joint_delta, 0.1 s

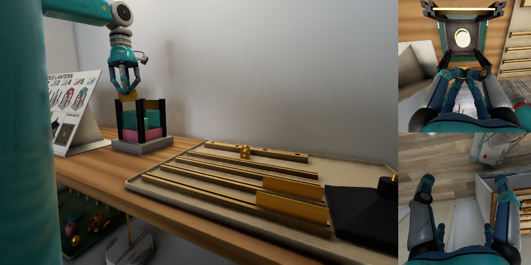R joints 107 78 -68 120 121 -99 10, 354 -247 1050, 0 0 -100, 50 86 0, 126, tips 0 -73 123, 72 0 123, 0 72 123, -72 0 123. L joints 93 116 -88 82 -70 95 -40, 318 662 994, 2 -6 -100, 90 -43 5, 3, tips 0 8 122, 8 0 122, 0 -8 123, -8 0 123. Torso joints 341. Base. Head 51 12. Camera 136 72 985, 61 76 -21, 78 -63 0

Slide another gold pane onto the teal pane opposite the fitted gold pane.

R500499500500500500500500 L491502498530477483520497t500490494i485500491m500516490r516500490 B500500500
